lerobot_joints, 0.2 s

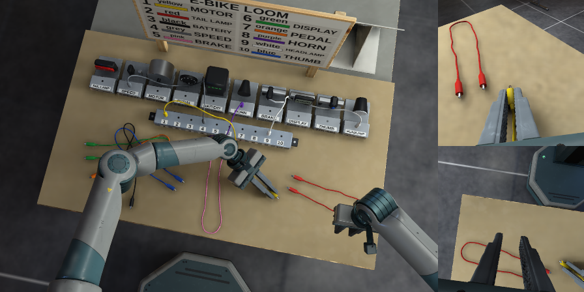R joints 114 68 -119 120 101 -86 49, 447 -398 1033, -17 0 -99, 0 100 0, 28. L joints 70 6 -105 67 135 -46 95, 540 -194 837, -35 -70 -62, -90 44 0, 12. Torso joints 775. Base. Camera 340 -67 2308, 22 5 -98, 19 -98 -1
{"right_j1.pos": 113.6, "right_j2.pos": 68.0, "right_j3.pos": -119.4, "right_j4.pos": 120.3, "right_j5.pos": 101.0, "right_j6.pos": -85.9, "right_j7.pos": 48.7, "right_grip.pos": 22, "left_j1.pos": 70.2, "left_j2.pos": 6.4, "left_j3.pos": -104.8, "left_j4.pos": 67.0, "left_j5.pos": 135.4, "left_j6.pos": -45.6, "left_j7.pos": 94.8, "left_grip.pos": 9, "t1.pos": 774.9, "forward.pos": 0.0, "left.pos": 0.0, "turn_left.pos": 0.0}

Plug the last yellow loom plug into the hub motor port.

{"right_j1.pos": 113.6, "right_j2.pos": 68.0, "right_j3.pos": -119.5, "right_j4.pos": 120.4, "right_j5.pos": 101.0, "right_j6.pos": -85.9, "right_j7.pos": 48.7, "right_grip.pos": 22, "left_j1.pos": 76.2, "left_j2.pos": 8.2, "left_j3.pos": -106.5, "left_j4.pos": 70.7, "left_j5.pos": 136.2, "left_j6.pos": -47.7, "left_j7.pos": 97.4, "left_grip.pos": 0, "t1.pos": 775.4, "forward.pos": -0.2, "left.pos": 0.0, "turn_left.pos": 0.0}
